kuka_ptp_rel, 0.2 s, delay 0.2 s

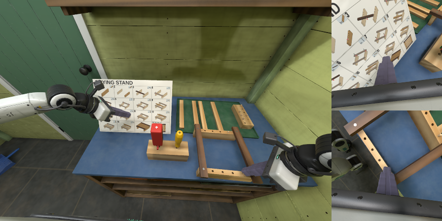R joints 87 88 -104 139 -104 67 4, 313 -292 891, 14 15 -98, 74 -67 0, 0. L joints 83 73 -93 117 -100 43 5, 510 232 952, 48 -41 -77, -65 -76 0, 0. Torso joints 386. Base. Head 5 45. Camera 151 7 1358, 70 6 -71, 9 -100 0

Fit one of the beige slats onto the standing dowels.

R: PTP_REL {A1 4.65, A2 -5.39, A3 -3.78, A4 -6.00, A5 -0.03, A6 -1.97, A7 4.94}
R: GRIP(37.0)
L: PTP_REL {A1 -0.83, A2 0.12, A3 0.62, A4 0.14, A5 -0.39, A6 -0.08, A7 0.07}
L: GRIP(0.1)
SET_torso({t1 2.0})
